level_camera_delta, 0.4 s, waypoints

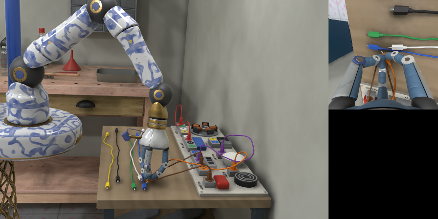R -11 535 1138, -7 97 -21, 32 22 92, 1, tips 0 -5 141, 11 6 145, -9 2 144. Base. Camera 562, 2 27 96, 100 -6 0

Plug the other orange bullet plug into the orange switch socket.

R502512506502499499508t500485504i504503499m494507500 B500500500
